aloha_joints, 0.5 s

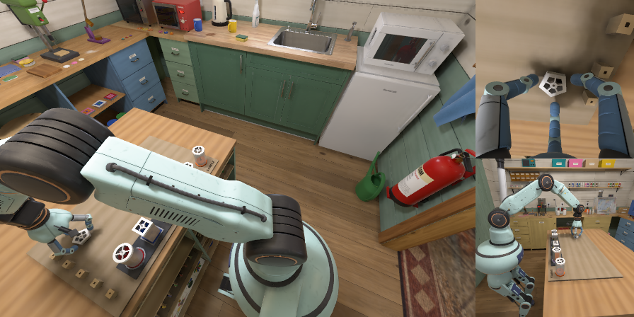R joints -19 44 77 -3 52 -46, 558 192 41, 0 0 -100, 40 92 0, 59, tips 0 -37 146, 33 19 146, -32 19 146. Torso joints 285. Base. Camera 1 141 669, 24 -57 -78, -92 -39 0
[-0.324, 0.773, 1.342, -0.054, 0.903, -0.806, 0.41, 0.000, -0.037, 0.146, 0.033, 0.019, 0.146, -0.032, 0.019, 0.146, 0.285, 0.000, 0.000, 0.000]

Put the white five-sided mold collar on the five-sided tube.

[-0.320, 0.797, 1.343, -0.054, 0.878, -0.801, 0.31, 0.000, -0.030, 0.146, 0.025, 0.015, 0.146, -0.026, 0.015, 0.146, 0.285, 0.000, 0.000, 0.000]
